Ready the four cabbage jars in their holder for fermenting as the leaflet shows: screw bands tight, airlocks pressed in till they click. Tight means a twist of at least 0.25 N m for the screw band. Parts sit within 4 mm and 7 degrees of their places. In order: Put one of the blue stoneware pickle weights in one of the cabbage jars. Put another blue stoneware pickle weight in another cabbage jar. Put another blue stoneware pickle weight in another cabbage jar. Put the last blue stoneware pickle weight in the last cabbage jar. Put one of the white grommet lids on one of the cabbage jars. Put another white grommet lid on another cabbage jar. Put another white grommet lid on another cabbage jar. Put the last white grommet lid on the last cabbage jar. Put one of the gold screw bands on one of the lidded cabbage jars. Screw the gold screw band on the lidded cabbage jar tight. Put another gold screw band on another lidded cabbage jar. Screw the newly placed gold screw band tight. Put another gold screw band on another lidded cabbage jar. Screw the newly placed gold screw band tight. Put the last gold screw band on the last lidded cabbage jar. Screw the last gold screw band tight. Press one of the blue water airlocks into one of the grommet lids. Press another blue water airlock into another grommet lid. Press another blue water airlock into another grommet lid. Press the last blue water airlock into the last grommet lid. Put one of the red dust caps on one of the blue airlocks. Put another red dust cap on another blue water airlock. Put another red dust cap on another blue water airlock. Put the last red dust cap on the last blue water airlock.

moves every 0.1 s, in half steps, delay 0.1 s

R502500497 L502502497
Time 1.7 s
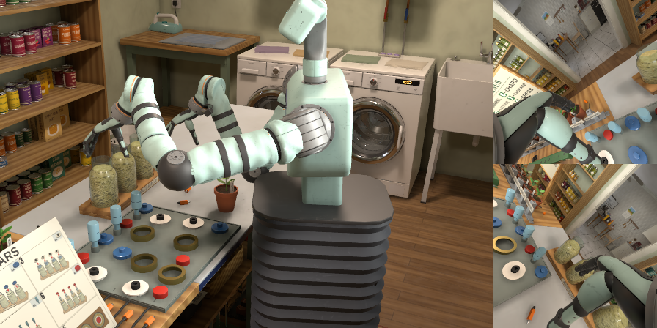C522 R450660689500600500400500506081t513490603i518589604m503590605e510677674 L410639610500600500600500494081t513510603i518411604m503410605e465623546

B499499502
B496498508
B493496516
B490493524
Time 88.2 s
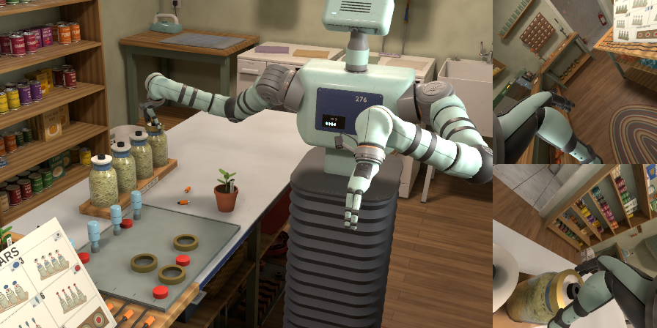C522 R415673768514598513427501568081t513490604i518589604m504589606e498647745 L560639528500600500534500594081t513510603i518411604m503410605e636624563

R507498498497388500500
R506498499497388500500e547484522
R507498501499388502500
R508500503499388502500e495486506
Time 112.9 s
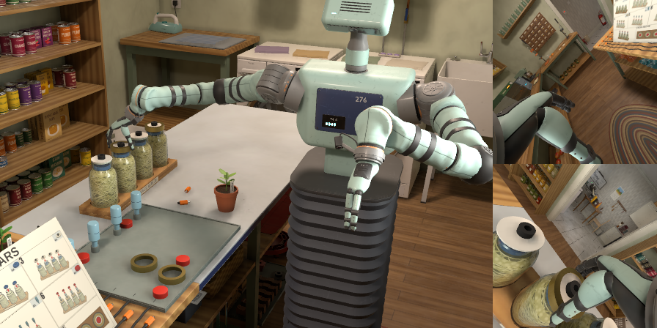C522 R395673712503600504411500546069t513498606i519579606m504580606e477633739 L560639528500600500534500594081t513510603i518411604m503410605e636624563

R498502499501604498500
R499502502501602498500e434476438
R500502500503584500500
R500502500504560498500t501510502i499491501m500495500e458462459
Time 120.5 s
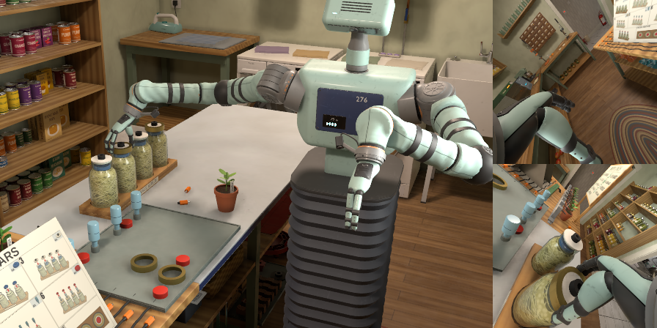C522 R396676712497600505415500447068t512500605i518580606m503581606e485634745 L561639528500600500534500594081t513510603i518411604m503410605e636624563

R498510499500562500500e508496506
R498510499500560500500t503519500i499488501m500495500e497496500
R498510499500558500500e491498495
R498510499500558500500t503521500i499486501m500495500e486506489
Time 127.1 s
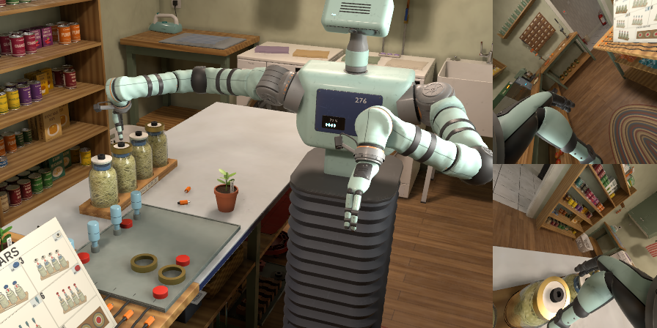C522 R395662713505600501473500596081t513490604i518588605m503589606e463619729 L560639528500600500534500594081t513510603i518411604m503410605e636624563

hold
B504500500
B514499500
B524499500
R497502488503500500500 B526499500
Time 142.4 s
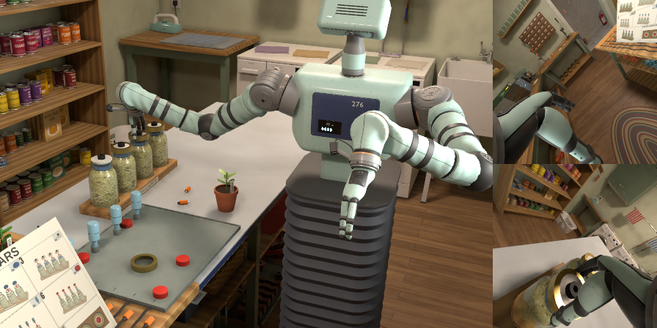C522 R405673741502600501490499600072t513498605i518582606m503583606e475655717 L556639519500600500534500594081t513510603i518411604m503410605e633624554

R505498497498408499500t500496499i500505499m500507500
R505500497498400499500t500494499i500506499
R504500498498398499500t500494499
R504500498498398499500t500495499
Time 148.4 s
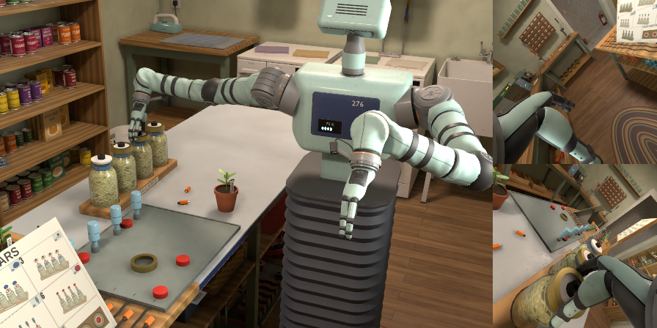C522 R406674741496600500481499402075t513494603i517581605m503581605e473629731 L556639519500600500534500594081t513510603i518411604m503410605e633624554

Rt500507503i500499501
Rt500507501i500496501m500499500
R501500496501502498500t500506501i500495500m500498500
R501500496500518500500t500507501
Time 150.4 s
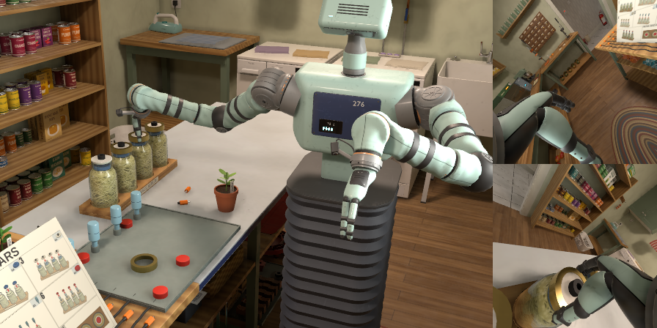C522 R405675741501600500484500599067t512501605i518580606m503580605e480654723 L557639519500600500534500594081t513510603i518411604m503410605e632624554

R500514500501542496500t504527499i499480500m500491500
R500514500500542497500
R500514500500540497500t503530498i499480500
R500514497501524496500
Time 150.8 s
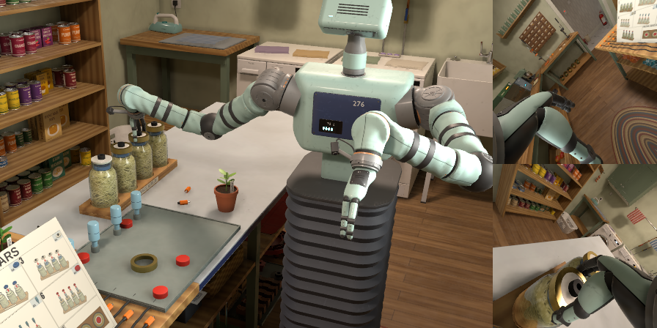C522 R405675741502600500517500598066t512501605i517579605m503580605e471656712 L557639519500600500534500594081t513510603i518411604m503410605e632624554

Rt503532498i499478500m501491500
hold
Rt504534497i499476500m501489500
hold
Rt503527499i499481500m501491500
R500508500t501509501i500494501m500497500e501506493
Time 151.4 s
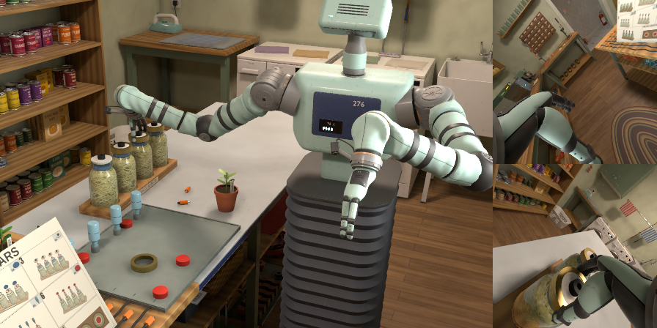C522 R405675741502600500519499598066t512501605i517580605m503580605e470656711 L557639519500600500534500594081t513510603i518411604m503410605e632624554

R500504500498496499500t500499500i500501500m500501500e499506492
R501500498498490499500t500499500e502506497
R501494498500484497500t500499500i500502500m500502500
R501490498500468497500t500498500i500502500m500502500
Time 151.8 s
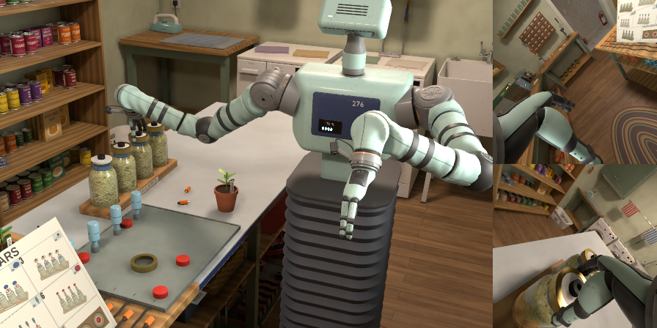C522 R405675741502600500514500599070t512498605i517582605m503581605e471657710 L556639519500600500534500594081t513510603i518411604m503410605e632624554

R502492497501448498500t500495500i500505500m500507500
R504496498500422500500t501492499i500507499m501508500
R504500498498400499500m501506500
R505500497498388499500
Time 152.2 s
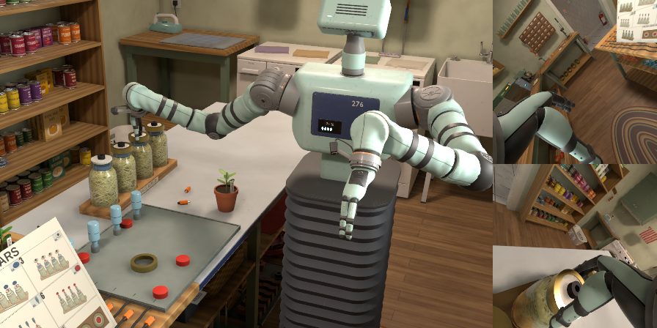C522 R405674741503600502467499594081t512493604i517588605m503588605e485653727 L556639519500600500534500594081t513510603i518411604m503410605e633624554

R505500497498386499500
R504500498498386499500
R503500500497390500500t500507501i500497501m500497500
R502502501498410503500t500509501i500492501m500491500e527492514
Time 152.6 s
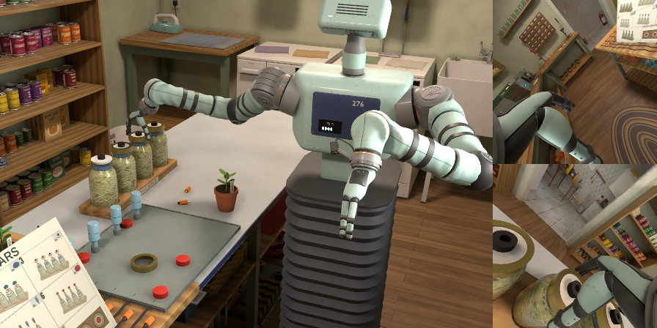C522 R406674740502600504407501537081t513490603i517589604m504590605e499646739 L557639519500600500534500594081t513510603i518411604m503410605e632624554

R503506502498436503500i500489501m500488500
R503506500499466502500t500506500i500495500m500495500
R501502498t500504500i501498500m500495500
Rt499506501i500497501m500499500
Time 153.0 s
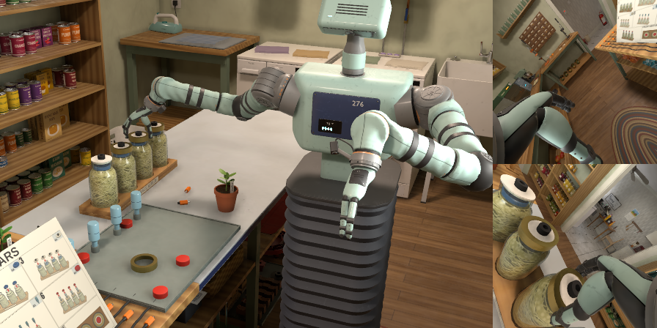C522 R406674741500600503400500498070t513498604i517581605m503581605e500646740 L556639520500600500534500594081t513510603i518411604m503410605e632624554

Rt499513501i500492501m500496500
Rt500521500i500487501m500494500
R501506498500508500500t501534497i499478500m500489500
R501510498500516500500t502542493i499473499m500485499
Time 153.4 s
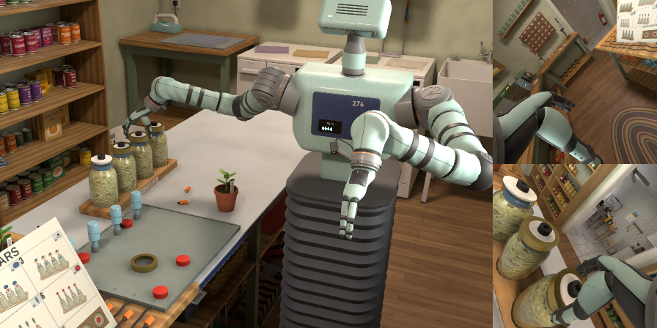C522 R406675740499600503400499500066t513501605i518579606m503580605e500646739 L556639519500600500534500594081t513510603i518411604m503410605e632624554

R501514498501518498500t503542493i499473499
R500518500501520498500t504543492i499471498m501484499
R500518500500534500500
R500518500498548499500
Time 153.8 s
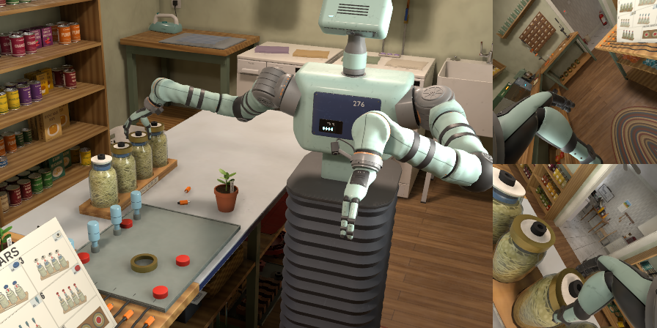C522 R406675740500600503402499519065t512502605i518579606m503580605e500647739 L557639519500600500534500594081t513510603i518411604m503410605e632624554

R499518502500554497500
R499518502501554498500
R499518502501556498500e476522479
R500516503500554497500
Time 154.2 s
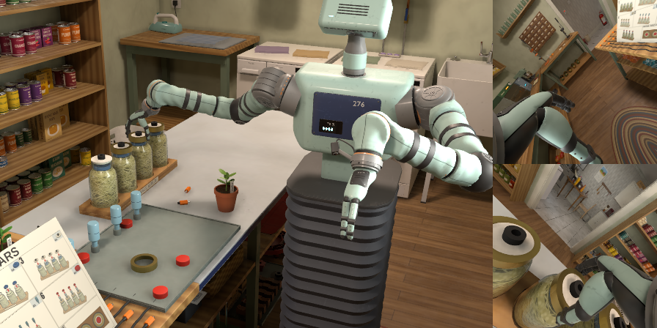C522 R405675740501600503416499555065t505503604i520579606m505581605e496650736 L557639519500600500534500594081t513510603i518411604m503410605e632624554

R500516503498542499500t513542492i497472498
R499504502500484500500t512541492
hold
hold
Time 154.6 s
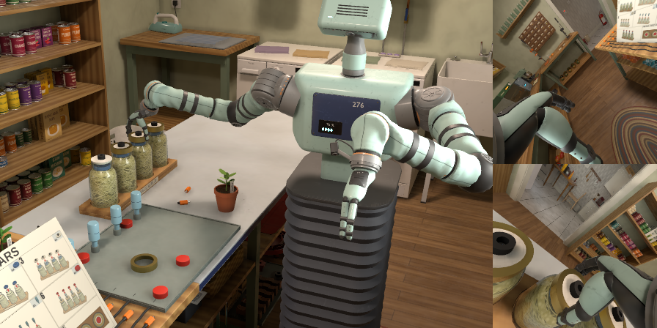C522 R405675740500600503417499556065t508502604i520579606m504580605e496650736 L557639519500600500534500594081t513510603i518411604m503410605e632624554

hold
Rt505543492m500484499
R500506500500508500500
R498510499500522500500t504542492i498473498
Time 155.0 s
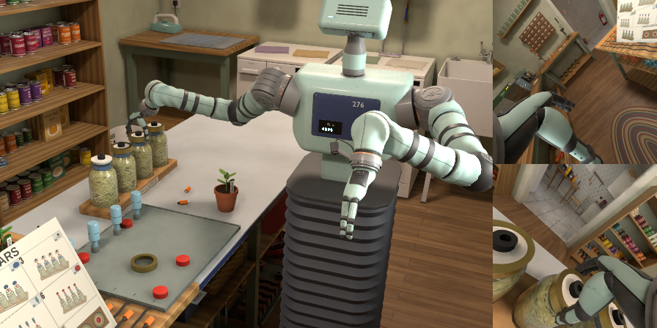C522 R405675740500600503418499558065t507502604i520578606m504581605e496650736 L557639519500600500534500594081t513510603i518411604m503410605e632624554

R498512499501530498500
R498514499501534498500
R498518499498536499500t511542493
R499520502498538499500t515541493
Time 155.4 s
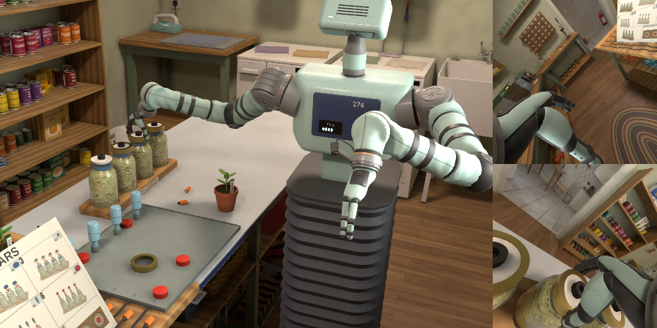C522 R404675739500600503433498574063t497504602i522578606m507582605e491652732 L557639519500600500534500594081t513510603i518411604m503410605e632624554

R499520502500532497500t518540494m497481499
Rt516540494m497482499
hold
hold
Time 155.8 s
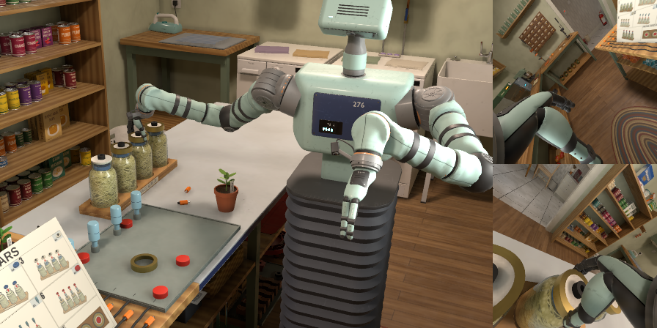C522 R404675739500600504443497582063t497504602i522577606m507582605e488653730 L557639519500600500534500594081t513510603i518411604m503410605e632624554

R503510502t513531498i496480500m498486500
R503500502t505512501i498492500m499494500
R502500501t499500500i500501500m500501500
R503494500t498499500i500501500
R505466491498498499500t499499500i500502500m500502500
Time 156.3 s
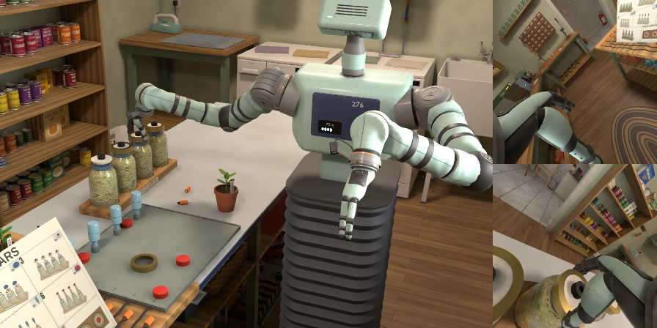C522 R404675739501600503443498582067t497501602i522579605m507583605e488653730 L556639519500600500534500594081t513510603i518411604m503410605e632624554

R506438477498488499500t500501500
R512438446498466499500t500497499i500502500m500503500
R517458417500448497500t506489500i499508499m499505500
R520478404500440497500t511488500i497508499m498505500
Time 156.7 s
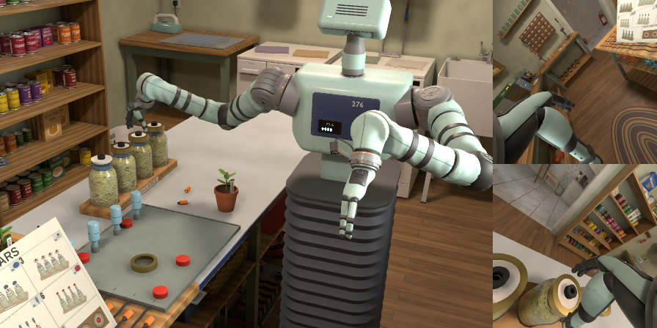C522 R406663729502600503426499567074t497498602i522583605m507587605e488652731 L556639519500600500534500594081t513510603i518411604m503410605e632624554

R520494401498438499500t513491501i496506499m497503500
R518506402498438499500t510497500 L501504498
R518512402497436498500t506499500
R518516400497436498500t504500500i499500500
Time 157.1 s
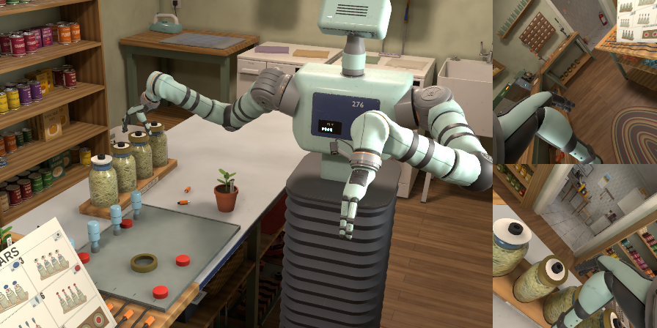C522 R410662710501600504405500531081t510489603i519589604m504590605e491654731 L556639519500600500534500594081t513510603i518411604m503410605e632624554

R520520401497436498500
R520522401496436499500
R518524402496436499500e496524476
R518528402497438498500e490524471
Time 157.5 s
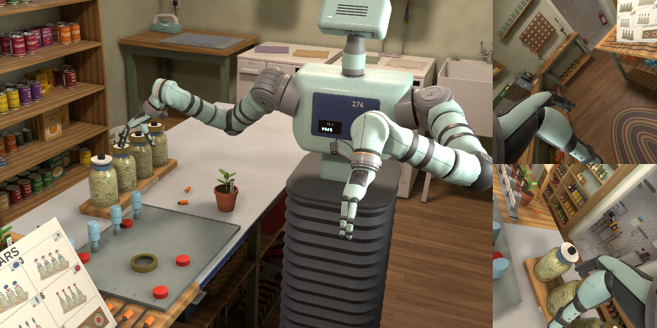C522 R414666689501600503401501484081t512490603i518589604m504590605e491658727 L556639519500600500534500594081t513510603i518411604m503410605e632624554

R520528401498438499500e485522470
R520530401498436499500e481520470
R518532402496436499500e478518467
R520532401496438499500e474516462
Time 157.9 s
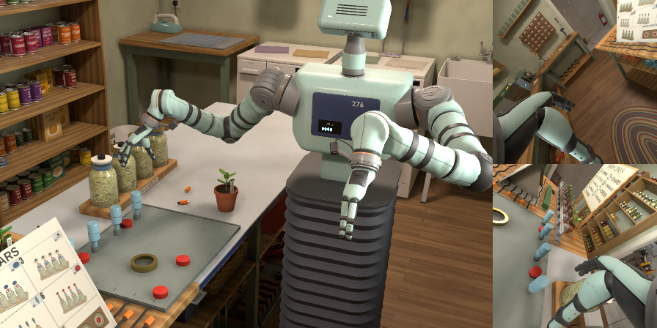C522 R418673668501600503420502440081t513490603i518589604m504590605e487662720 L556639519500600500534500594081t513510603i518411604m503410605e632624554

R520534401498438499500e471516456
R518534402498436499500e466514453
R518536402497436500500e464514449
R520538401497438500500e463512443
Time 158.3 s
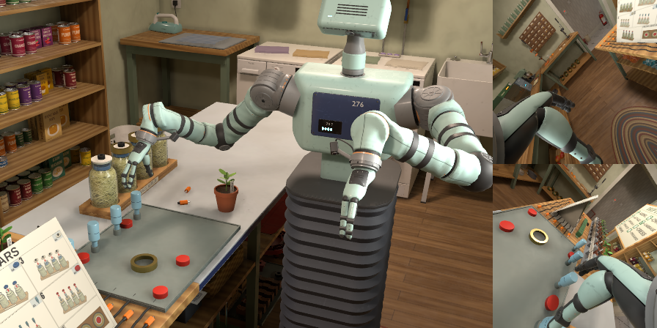C522 R422680647500600502456502410081t513490603i518589604m504590605e480665710 L556639519500600500534500594081t513510603i518411604m503410605e632624554

R520538401498438499500e462510435
R518538402498438499500e462506429
R520540401497436500500e462504422
R520542401497438500500e466504414
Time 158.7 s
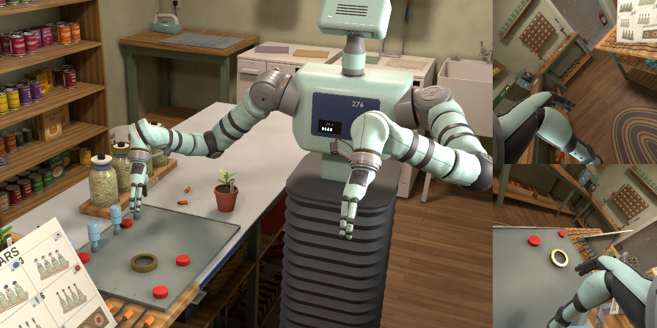C522 R427688626500600501502501400081t513490603i518589604m504590605e471667694 L556639519500600500534500594081t513510603i518411604m503410605e633624554

R520544404499438502500e469500407
R520546404499438502500e472496399
R519546408497442500500e479492394
R515546426499454502500e489494407
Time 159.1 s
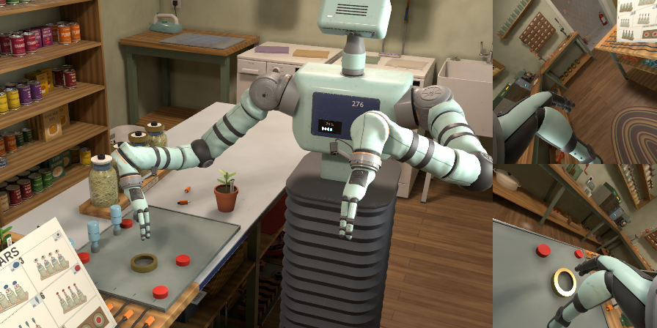C522 R431698605500600500548500412081t513490603i518589604m504590605e466666672 L556639519500600500534500594081t513510603i518411604m503410605e632624554

R511542447499466502500
R508526473500482500500
hold
hold
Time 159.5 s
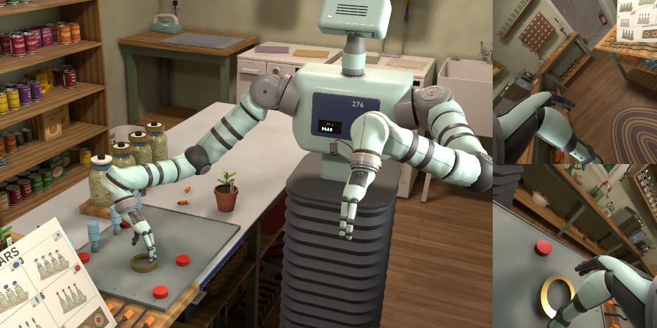C522 R433705595500600500566500425081t513490603i518589604m504590605e465665662 L556639519500600500534500594081t513510603i518411604m503410605e632624554

hold
hold
hold
R500502500
hold
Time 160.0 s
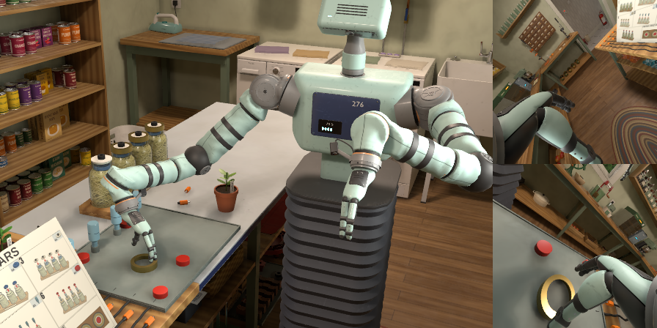C522 R433705596500600500566500424081t513490603i518589604m504590605e465665663 L556639519500600500534500594081t513510603i518411604m503410605e632624554

R502502501
hold
hold
hold
R503520500
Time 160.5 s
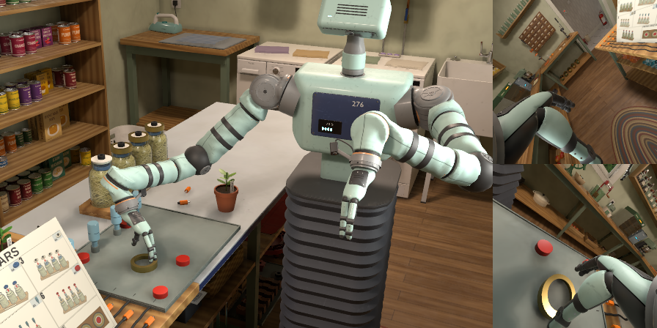C522 R433705596500600500565500424081t513490603i518589604m504590605e465665663 L556639519500600500534500594081t513510603i518411604m503410605e632624554

R503538500499498502500t500504502i500497501m500497500
R504538498t500510501i500492501m500491500
R503530500t500512501i500489501m500487500
R503520500t500502501i500498501m500500501
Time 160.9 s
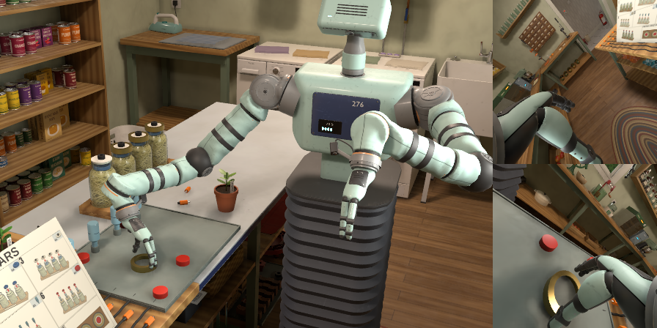C522 R433712596500600500566500425077t513494604i518584606m504584605e467667661 L556639519500600500534500594081t513510603i518411604m503410605e632624554

R503512500t500505502i500498501m500500501
Rt500506503i500497501
hold
hold
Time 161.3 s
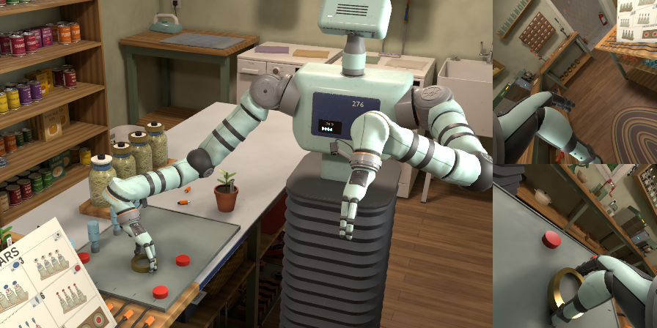C522 R433714596499600499566500425073t513497605i518582606m504583606e467667661 L556639519500600500534500594081t513510603i518411604m503410605e632624554

Rt500507501i500496500
R500498503t501509501i500495500m500499499
R496470512500504500500t501510501i499494500
R487438526500510500500
R473420553500518500500t500510501i500495500m500498500
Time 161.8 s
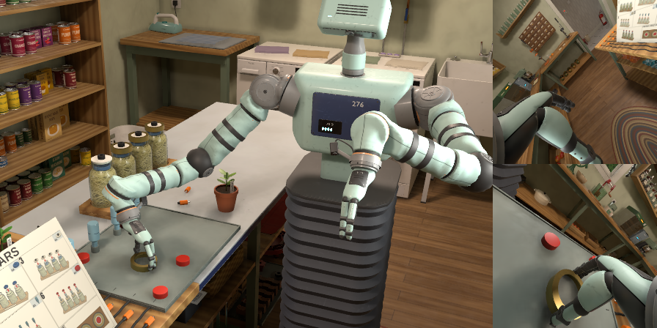C522 R431707598499600499563500423061t513504606i517574608m504581605e466666666 L556639519500600500534500594081t513510603i518411604m503410605e632624554

R461416579500528500500t500507500i500499499m500497500e479480578
R453420595501534498500t500507500i500499499e483476586
R461440581501528498500t500493498i500511497m500497500e488476570
R481472541t500492498i501507497
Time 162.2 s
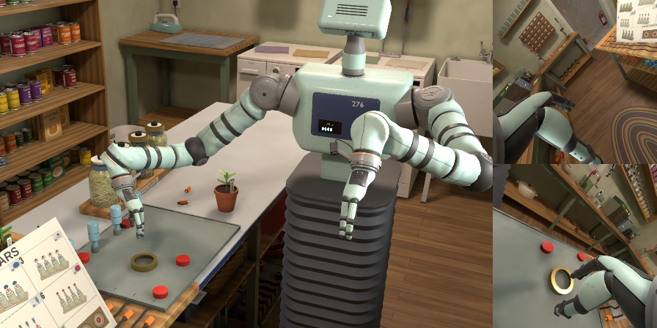C522 R422690616499600500545500411052t513510606i517570608m504578605e462661682 L556639519500600500534500594081t513510603i518411604m503410605e633624554

Rt500494499i501513498m500498500
Rt500496499i501511497m500499500
R501500498t500499500i500504498
Ri500497499
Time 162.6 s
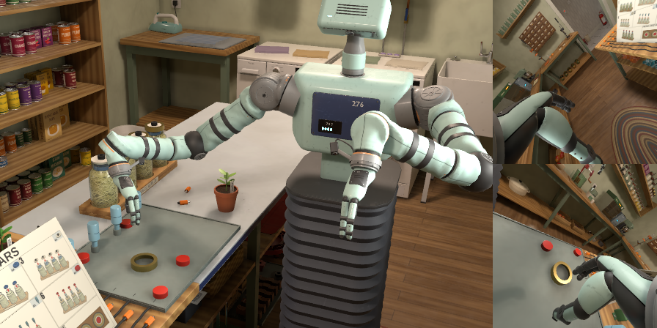C522 R421689617500600500544500410065t513503605i518584606m504577605e462661683 L556639519500600500534500594081t513510603i518411604m503410605e633624554

Rt500502500i500496500m500499500
R503502500t500508500i500500501m500497500
Rt500499500i500499500m499500500
Rt500502500m500499500
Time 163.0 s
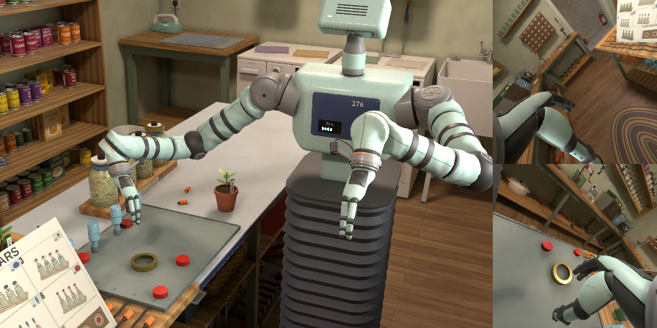C522 R421689617500600500544500410060t513506605i518582606m504575605e462661683 L556639519500600500534500594081t513510603i518411604m503410605e633624554

Rt500496500i500496499m500502500
R505502494500498500500i500498499m500501500
R518502468500490500500
R531510441500480500500t500495500i500503500m500504500
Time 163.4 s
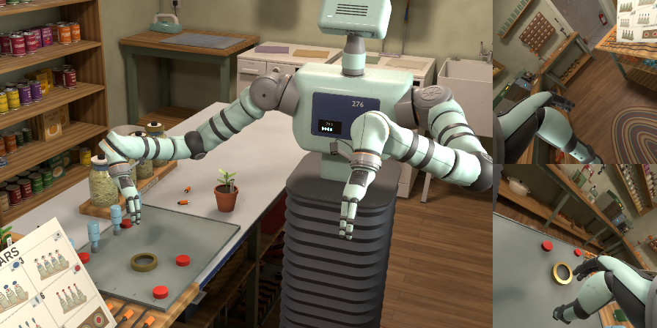C522 R422689616500600500546500411061t513503605i518577605m503576605e461661681 L556639519500600500534500594081t513510603i518411604m503410605e633624554

R542536418500472500500t500490500i500509500m500509500
R547560412500470500500t500487499i500509500m500513500
R538566433500476500500i500508499
R523556462499486502500i500504499
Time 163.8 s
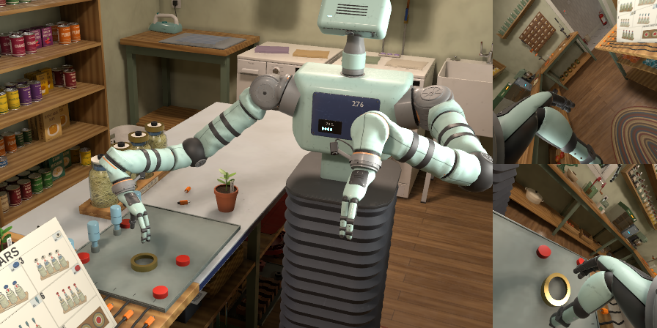C522 R431699599500600500563500422081t513492604i518586605m503586605e463664666 L556639519500600500534500594081t513510603i518411604m503410605e632624554

R510532485
hold
R503502500500500500500
hold
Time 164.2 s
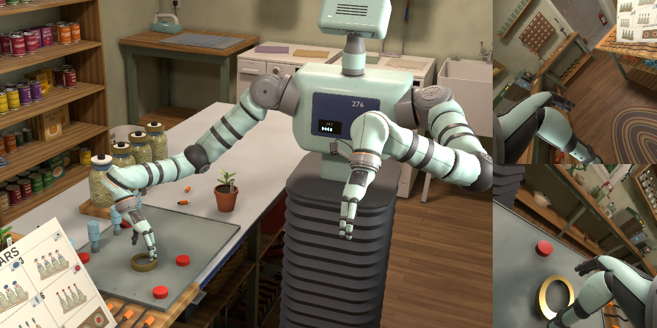C522 R433704596500600500566500425081t513490603i518589604m503590605e465665664 L556639519500600500534500594081t513510603i518411604m503410605e632624554

hold
R502522501e511510493
R502540504t500508502i500497501m500497500
R502540504t500510501i500492501m500492500
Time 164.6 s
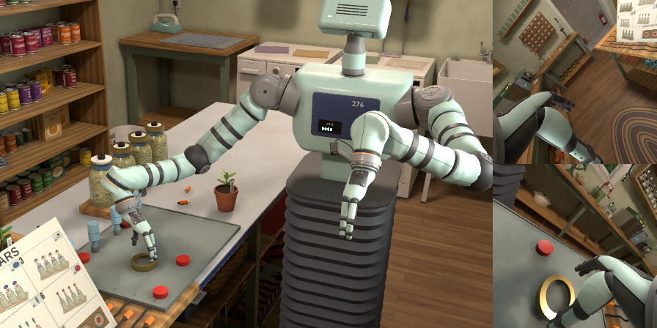C522 R433708596500600500566500425081t513490603i518589604m503590605e466666662 L556639519500600500534500594081t513510603i518411604m503410605e633624554

R502534501t500509501i500488501m500488500
R500522500t500506500i500495500m500490500
R500510500t500501500i500501500m500495500
R502506501t500505501i500499500m500501500
